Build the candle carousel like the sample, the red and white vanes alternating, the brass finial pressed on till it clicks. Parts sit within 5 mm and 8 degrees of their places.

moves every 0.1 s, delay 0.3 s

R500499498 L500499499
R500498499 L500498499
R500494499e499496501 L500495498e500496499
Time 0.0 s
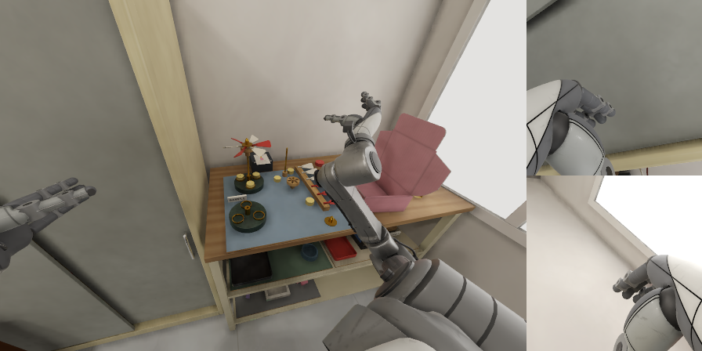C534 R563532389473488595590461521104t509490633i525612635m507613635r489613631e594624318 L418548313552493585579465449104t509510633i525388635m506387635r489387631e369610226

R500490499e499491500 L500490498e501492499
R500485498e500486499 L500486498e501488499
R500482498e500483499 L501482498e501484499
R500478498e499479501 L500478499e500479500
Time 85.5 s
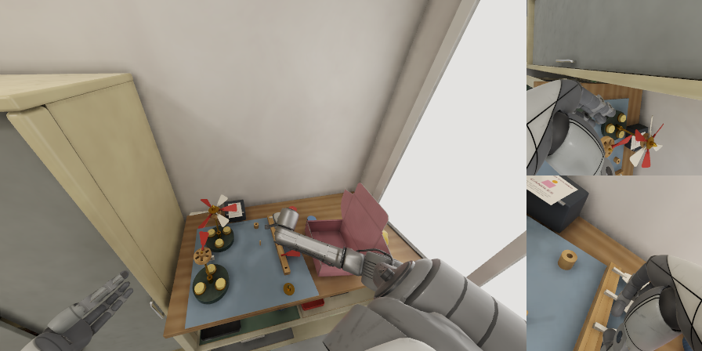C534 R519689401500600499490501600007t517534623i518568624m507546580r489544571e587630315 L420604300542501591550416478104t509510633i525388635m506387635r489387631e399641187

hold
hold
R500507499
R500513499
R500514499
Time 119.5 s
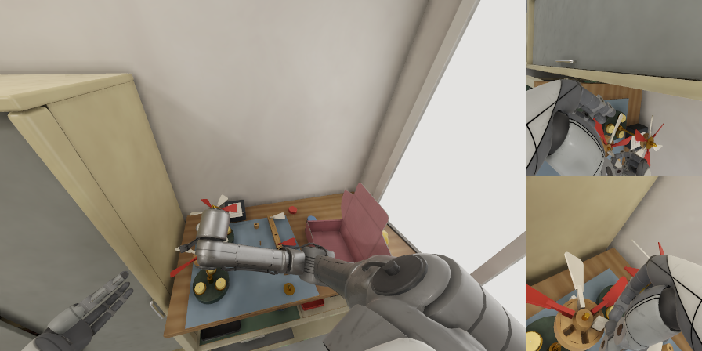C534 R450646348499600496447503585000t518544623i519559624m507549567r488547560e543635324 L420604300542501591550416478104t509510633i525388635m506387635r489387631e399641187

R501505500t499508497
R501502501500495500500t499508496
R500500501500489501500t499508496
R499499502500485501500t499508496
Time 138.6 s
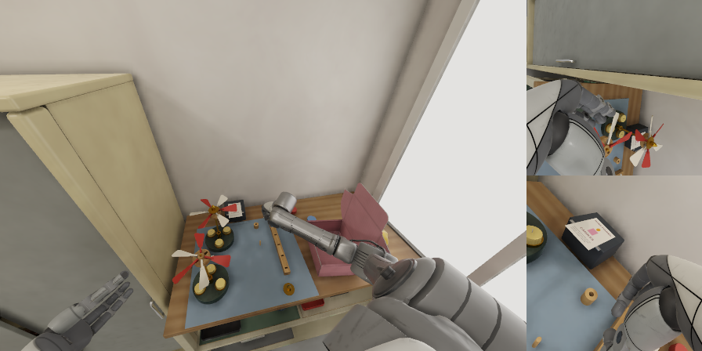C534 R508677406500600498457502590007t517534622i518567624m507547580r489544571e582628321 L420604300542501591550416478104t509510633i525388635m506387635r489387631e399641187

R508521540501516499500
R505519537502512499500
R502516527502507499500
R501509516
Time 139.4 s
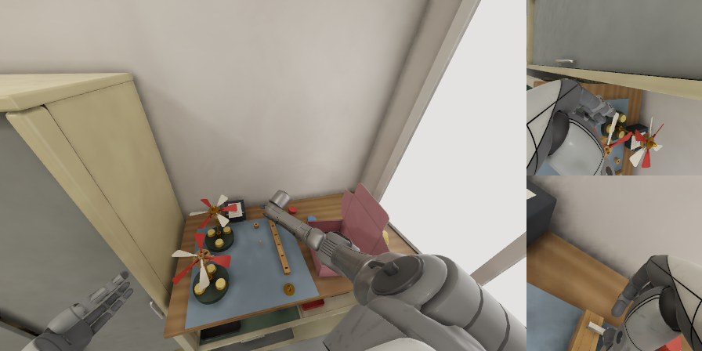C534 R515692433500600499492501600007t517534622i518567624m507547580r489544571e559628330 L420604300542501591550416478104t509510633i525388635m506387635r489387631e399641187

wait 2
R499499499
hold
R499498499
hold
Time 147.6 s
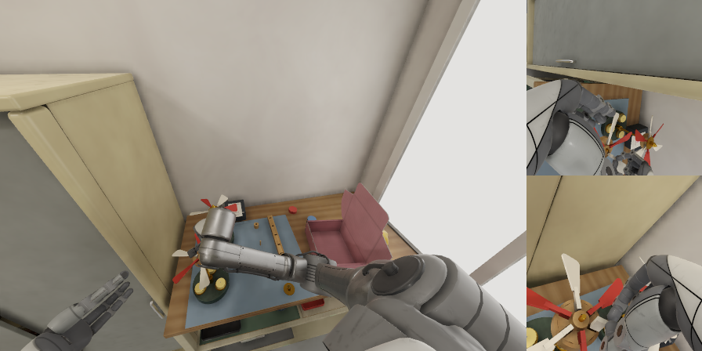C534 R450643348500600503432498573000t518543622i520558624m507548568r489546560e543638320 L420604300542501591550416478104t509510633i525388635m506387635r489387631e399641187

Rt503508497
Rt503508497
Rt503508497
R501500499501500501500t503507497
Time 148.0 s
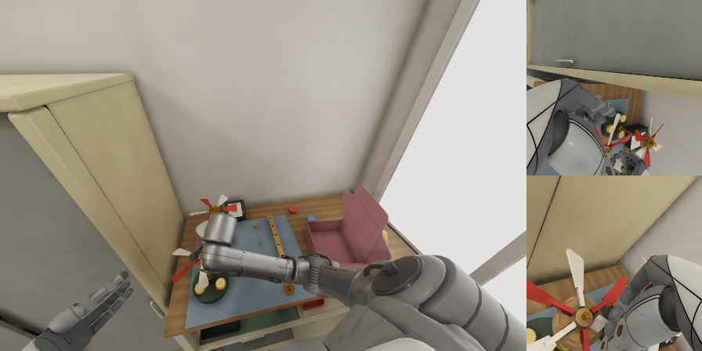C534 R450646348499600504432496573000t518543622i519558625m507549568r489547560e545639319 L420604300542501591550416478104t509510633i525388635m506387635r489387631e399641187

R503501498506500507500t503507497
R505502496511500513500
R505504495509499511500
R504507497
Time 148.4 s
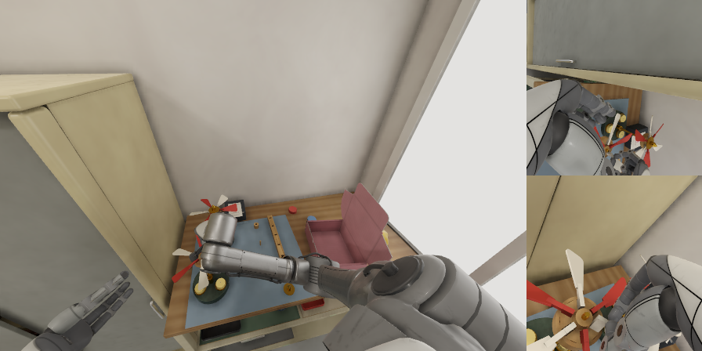C534 R450646348498600505432495573000t518543622i519558625m507549568r489547560e545639318 L420604300542501591550416478104t509510633i525388635m506387635r489387631e399641187

R501508499
R499507501t502505499
R499503502500494500500
R499500502500488500500t500502500i501494497
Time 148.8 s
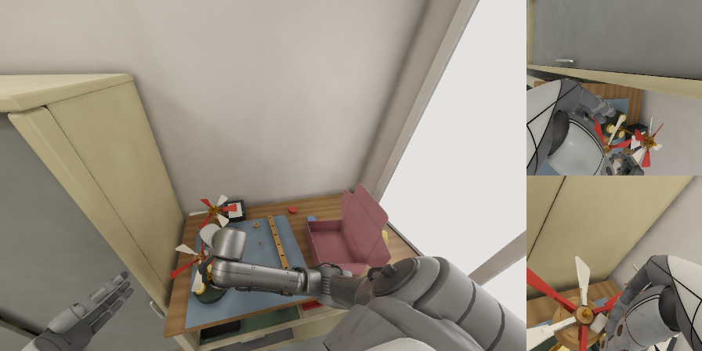C534 R450647348485598516433479571000t519544621i519559625m507549568r489547560e553642313 L420604300542501591550416478104t509510633i525388635m506387635r489387631e399641188

R499500502500484500500t500501500m500499502r500499502
R498500503500482500500m500499503r500499503
R497500503500481500500m500499503r500499503
R496500503500481500500t500502500i501495497m500500503r500499502
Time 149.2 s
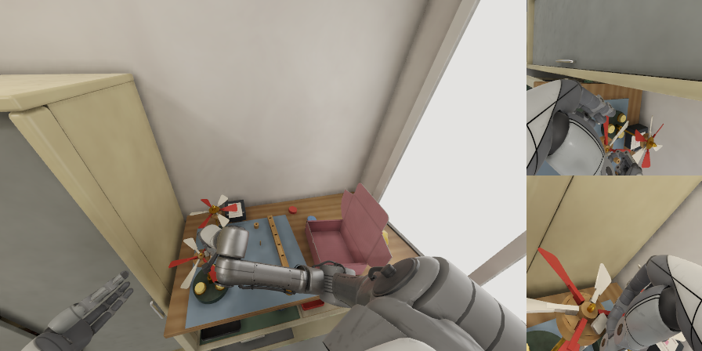C534 R450649348484598514427479565000t519546620i519557624m507549568r489547560e557641315 L420604300542501591550416478104t509510633i525388635m506387635r489387631e399641188

R496500503500482501500t500502500m500500502
R496500502500482501500t500502500r500500501
R496500501500481500500t500503500i501494497
R496500501500481500500m500500499
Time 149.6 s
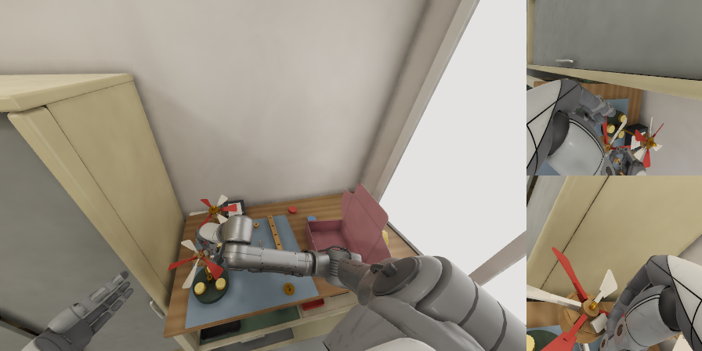C534 R448649350482598510412479543000t519545620i519557624m507548571r489545563e562634324 L420604300542501591550416478104t509510633i525388635m506387635r489387631e399641187

R496500501499482500500t500502500i501495497r500500499
R495500501499482500500t500502500
R495500500500481500500
R496500500500482500500t500503500i501494497
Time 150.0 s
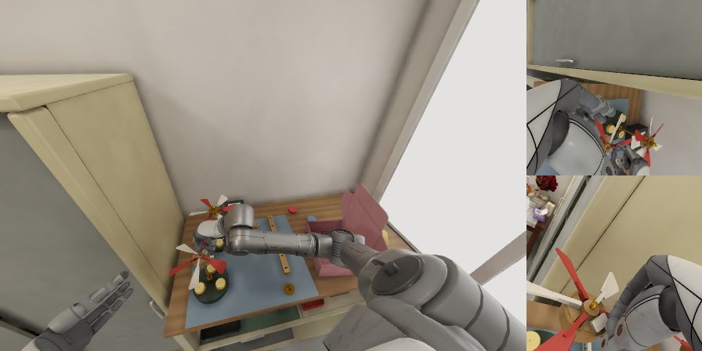C534 R446649350479598505404479518000t519545620i519557624m507548572r489545564e566624334 L420604300542501591550416478104t509510633i525388635m506387635r489387631e399641187

R496500499499484501500t500504499i501493496m500500499
R497500499499486501500t500505499i501492496r500501499
R498498499500492500500t500505499m500501498r500501498
R500498499500497500500t500505499m500501498
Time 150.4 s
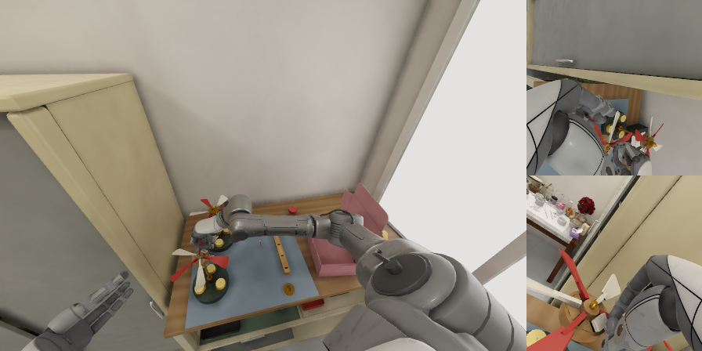C534 R444649351479598499403479492000t519545620i519557624m507548571r489545563e565613343 L420604300542501591550416478104t509510633i525388635m506387635r489387631e399641187

Rt500503499i501495497m500501497r500501498
R501499499t500500501i501498498m499500500r499500500
Rm500499503r500499502
Rm500499504r500499503
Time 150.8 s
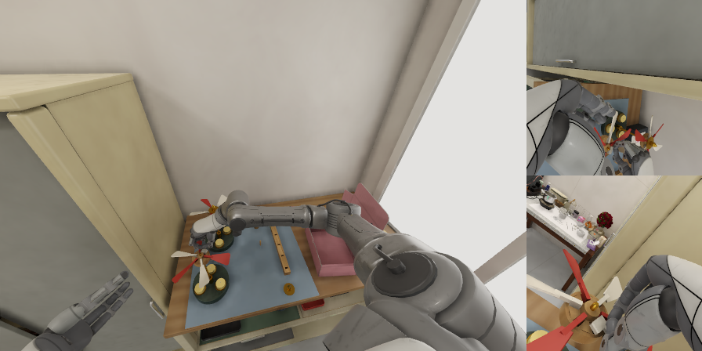C534 R443649350479598496405479479000t519545621i519556624m507549569r489546561e564607347 L420604300542501591550416478104t509510633i525388635m506387635r489387631e399641187

Rm500499503r500499503
Rm500500502
Rm500500502
R504495501t500497501i499500500m500500502r500499501
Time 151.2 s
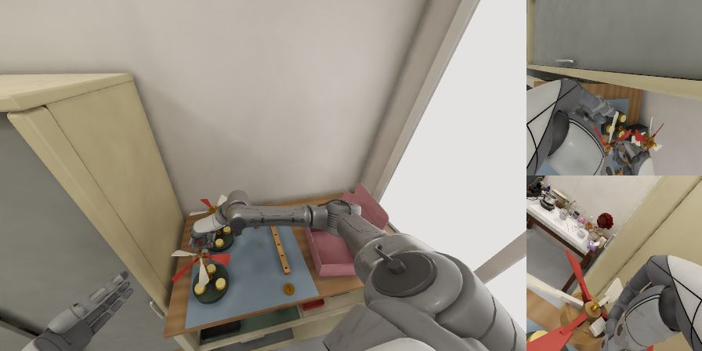C534 R443649350479598495405478479000t519545622i520557624m507548571r489545563e564607347 L420604300542501591550416478104t509510633i525388635m506387635r489387631e399641187

R510488504501501499500t497486505i498513504m500500502r500499504
R521482509502502499500t495473506i497527505m500501504r500499506
R535480516504503498500t495473503i497529504r500499506
R544482520505504498500t497481502m500499505
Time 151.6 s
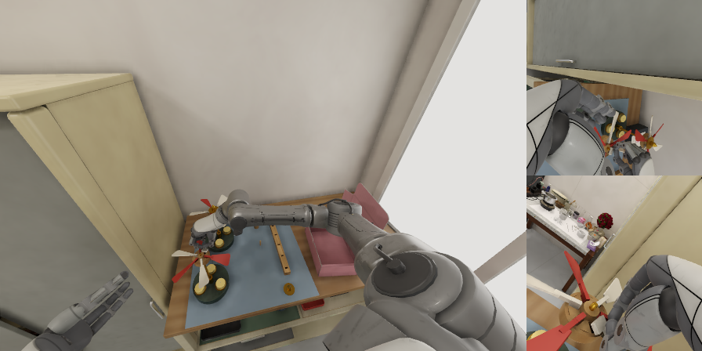C534 R444648351479598496405479479000t518543622i519558624m507547573r489544565e565607347 L420604300542501591550416478104t509510633i525388635m506387635r489387631e399641187

R548484522506505497500
R550487523507505496500
R549489524507505496500i500500501
R548491523507505497500
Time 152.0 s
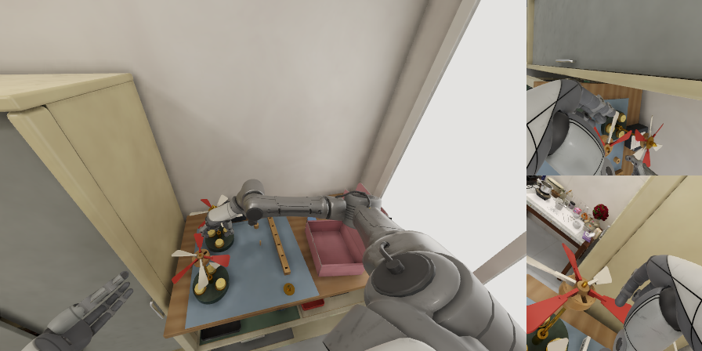C534 R459640358481598503403482483037t513514628i516588629m507547579r489543571e577599348 L420604300542501591550416478104t509510633i525388635m506387635r489387631e399641187

R549491523507505497500i500499500
R549491523507506496500
R549492523507506496500e531466487
R549493523507505496500
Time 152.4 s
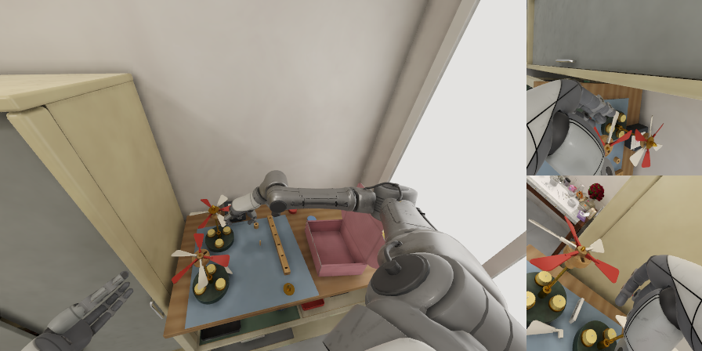C534 R480636369486598514401488489039t513513628i516589630m507547580r489543572e594588344 L420604300542501591550416478104t509510633i525388635m506387635r489387631e399641187

R549493523507505497500
R549494523507506497500
R548495523507506496500
R548496523507505496500
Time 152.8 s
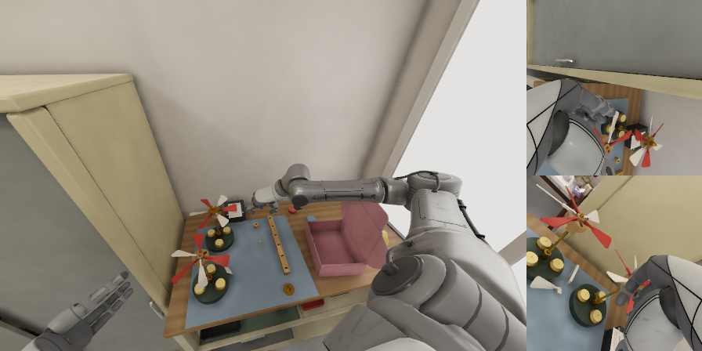C534 R502633380493597525400494496039t513513628i516588629m507547580r489543572e608574338 L420604300542501591550416478104t509510633i525388635m506387635r489387631e399641187

R547498522506504497500
R540500519504503498500
R528502513502502499500
R516503507501501499500
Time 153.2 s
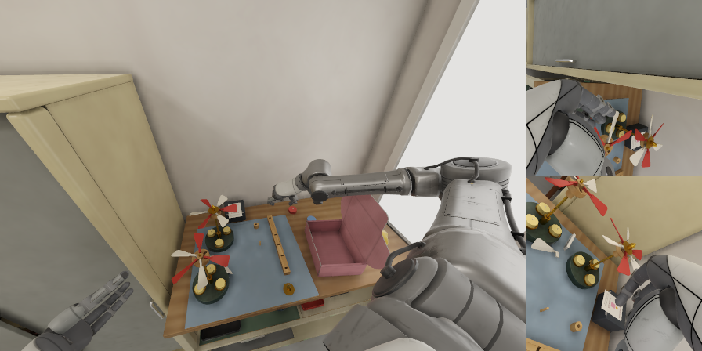C534 R523631391500594535400498503039t513513628i516588629m507547580r489543572e618560330 L420604300542501591550416478104t509510633i525388635m506387635r489387631e399641187

R507501503
hold
hold
hold
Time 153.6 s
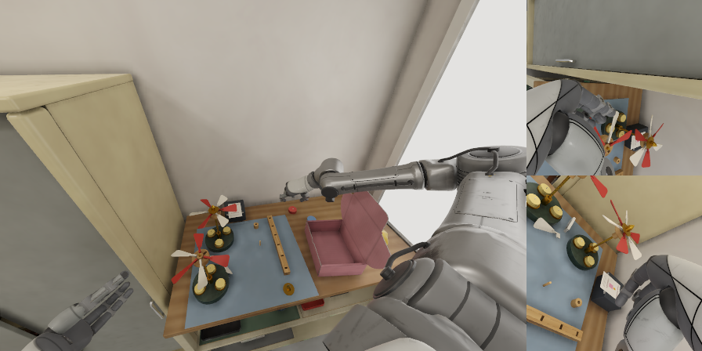C534 R534632396502593537400500506039t513512628i516588629m507547580r489543572e620552327 L420604300542501591550416478104t509510633i525388635m506387635r489387631e399641187

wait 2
R498499497
hold
R499498497
hold
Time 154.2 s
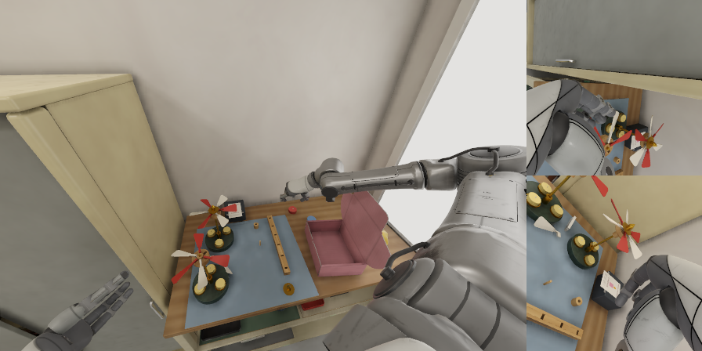C534 R534632396502593537400500506039t513512628i516588629m507547580r489543572e620551327 L420604300542501591550416478104t509510633i525388635m506387635r489387631e399641187

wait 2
Rt500499501i500503502
Rt499493504i500510505
Rt497485506i500518506
Rt497481503i501516503
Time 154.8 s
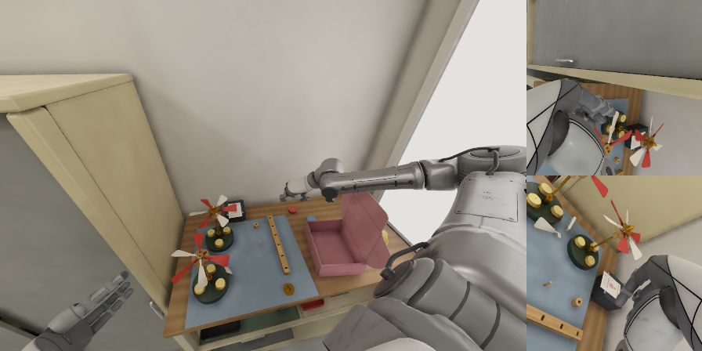C534 R533632396502593537400500506039t513512628i516588629m507547580r489543572e621551327 L420604300542501591550416478104t509510633i525388635m506387635r489387631e399641187

Rt498487501i501511499
Rt499492499
hold
hold
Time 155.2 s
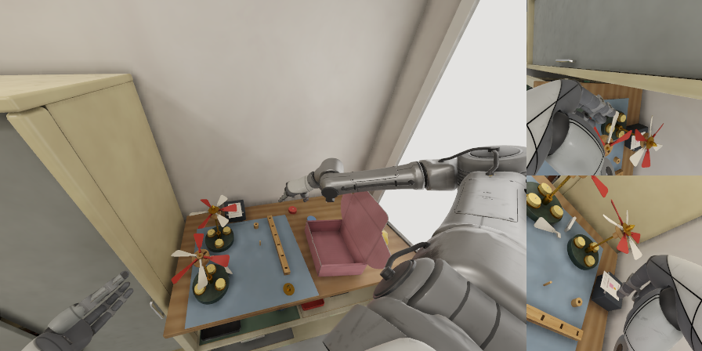C534 R533632396502593537400500506066t510495634i516608636m507547580r489543572e621551327 L420604300542501591550416478104t509510633i525388635m506387635r489387631e399641187

R494497494500501500500t501503500i500502499
R487496489499502501500t501507501i500499500
R478504484496505503500t502509501i500496500
R471514480492508505500t502510501i500495499
R468521480490510506500t502510500
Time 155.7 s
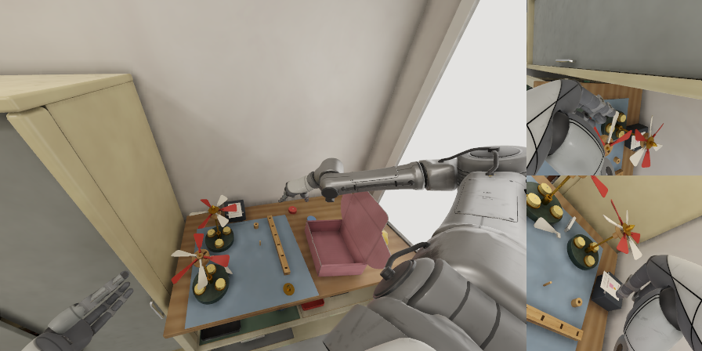C534 R533632395502593537400500506069t509491633i517606636m507547580r489543572e620552327 L420604300542501591550416478104t509510633i525388635m506387635r489387631e399641187

R468523482490511507500t502510500i500498498
R468524484489512508500t502509500i500496499
R468525485489513508500t502509500i500493500
R468525486489512508500t502510500i500490500
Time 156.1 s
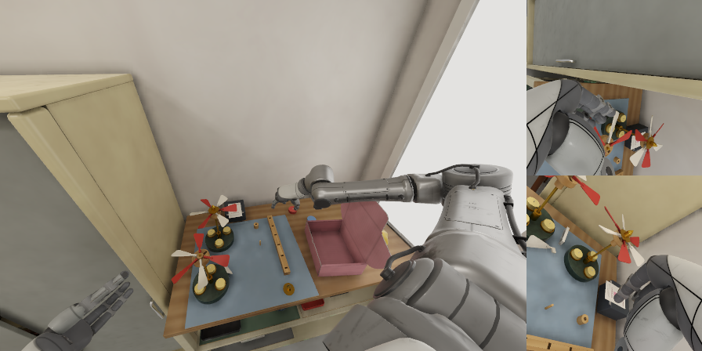C534 R521637388500596527402495517053t511503634i517598637m507547580r489543572e619566329 L420604300542501591550416478104t509510633i525388635m506387635r489387631e399641187

R468527487489512507500t501509500i499490500
R468527488489512507500t501509500i499489500
R468527489490512508500t501508500i500489500
R468527490490513508500t501507500i500489500
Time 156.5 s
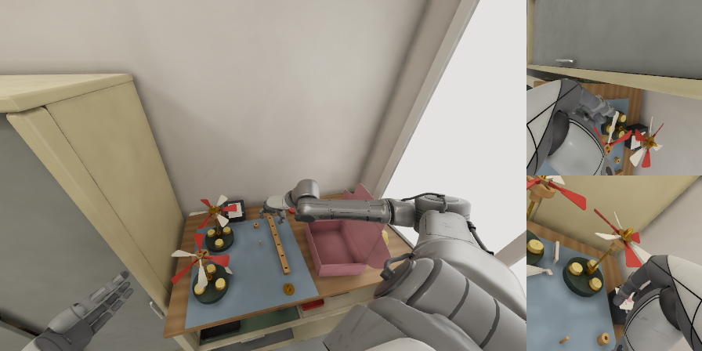C534 R507648382492599512407488536038t513515634i517591636m507547580r489543572e613588329 L420604300542501591550416478104t509510633i525388635m506387635r489387631e399641187

R469528492489513507500t501507500i500493500
R469528493489512507500t500502500i500493500
R468528494490512508500t500503500i500495500
R468529495490513508500t500500499i500497499
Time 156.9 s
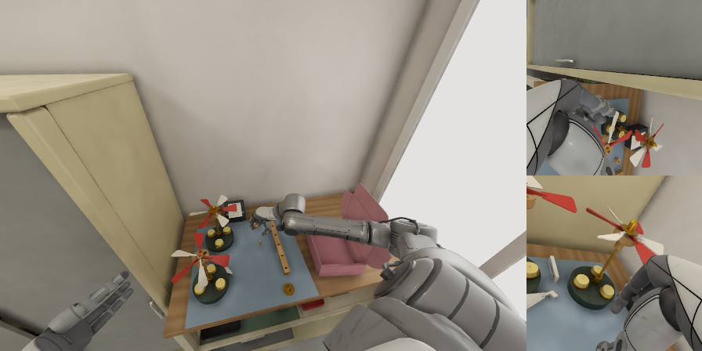C534 R493661377482598497417486554021t514525634i516577636m507547580r489543572e602609325 L420604300542501591550416478104t509510633i525388635m506387635r489387631e399641187

R468529495489513507500t501506499i501493498m500500499r500500499
R469529497489512507500t500501500i500499500m500500501r501500500
R469530498490512507500t500499500i500501500
R469530499491511507500t500503499i500497499m499500500r500500499
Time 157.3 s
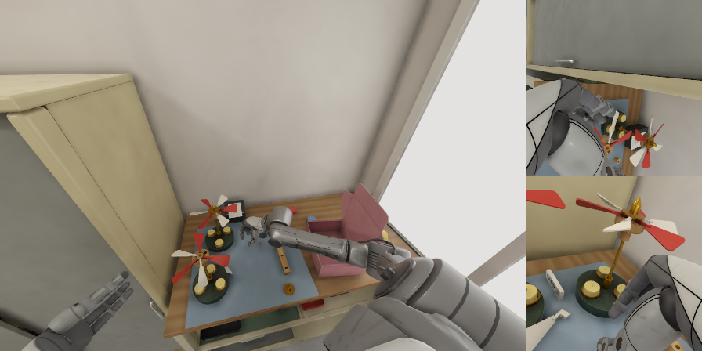C534 R479673375470594485430488571013t515529634i516570636m507547580r489543572e589626319 L420605300542501591550416478104t509510633i525388635m506387635r489387631e399641187

R470530500493510506500t500509498i501491498m500500497r500500497
R477525501496506504500t500511498i501490498
R485517501499503501500t500507498m500500496r500500497
R493508501t499494502i499509502m500500502r500500503
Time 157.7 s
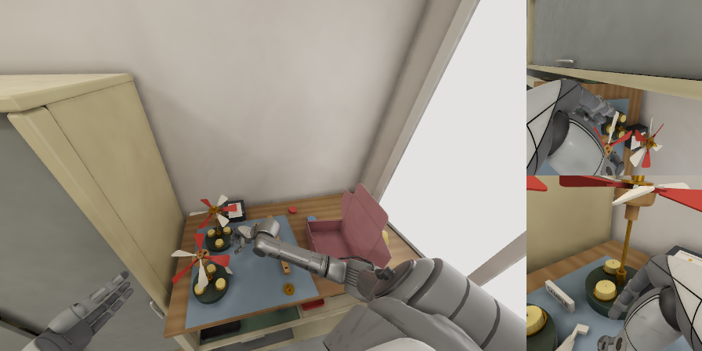C534 R465686374457587477444495583011t515531634i517568635m507547580r490543571e573638313 L420605300542501591550416478104t509510633i525388635m506387635r489387631e399641187

R499502500r500500503
hold
hold
hold
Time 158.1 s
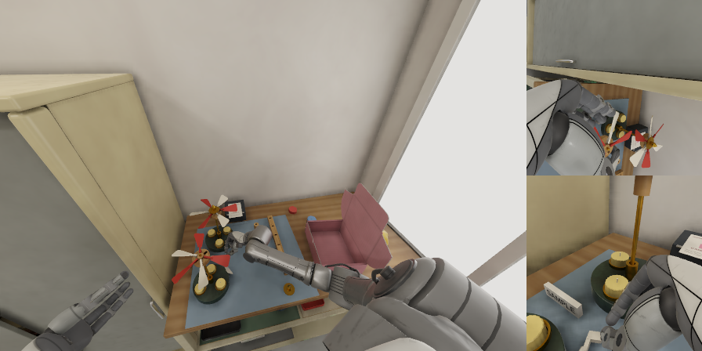C534 R458694374453585476449497586000t517539632i518561633m507547577r489543568e564642310 L420605300542501591550416478104t509510633i525388635m506387635r489387631e399641187

hold
R501499501
hold
hold
hold
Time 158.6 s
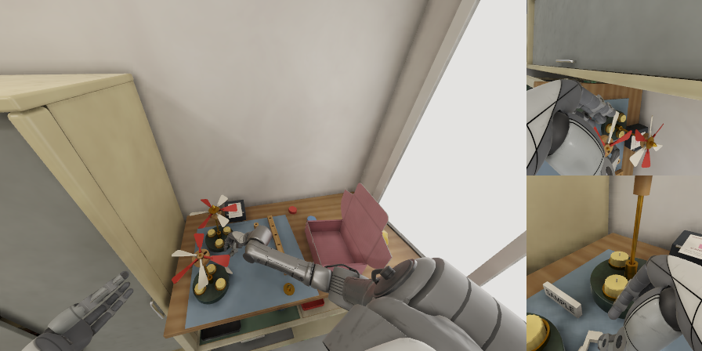C534 R458694374453585476449496586010t515532634i517569635m507547580r489543571e563642310 L420605300542501591550416478104t509510633i525388635m506387635r489387631e399641187

R498505498500499500500
R495511497500498500500
R493514496500498500500
R494513496
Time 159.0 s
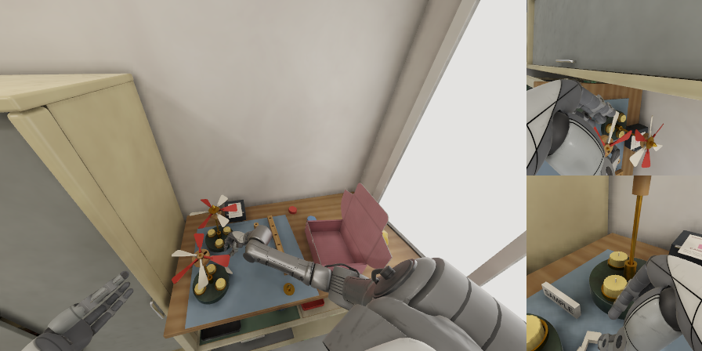C534 R458694375453585476449496586010t515532634i517569635m507547580r489543571e563642310 L420605300542501591550416478104t509510633i525388635m506387635r489387631e399641187

R496511496500499500500
R496508496
hold
R499503498
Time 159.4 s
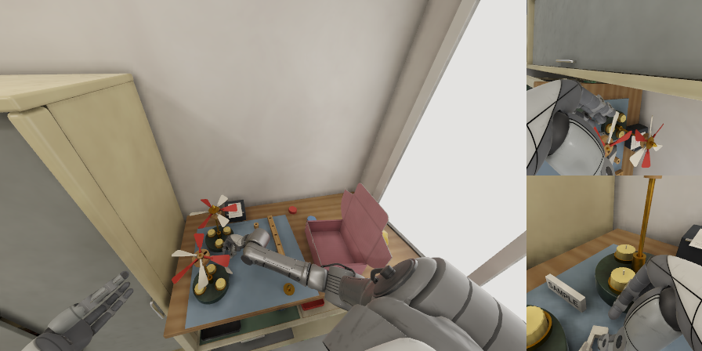C534 R455700373454585475447497585010t515532634i517569635m507547580r489543571e560642311 L420605300542501591550416478104t509510633i525388635m506387635r489387631e399641187

hold
hold
Rt500501500i499499500
Rt501505500i500496500
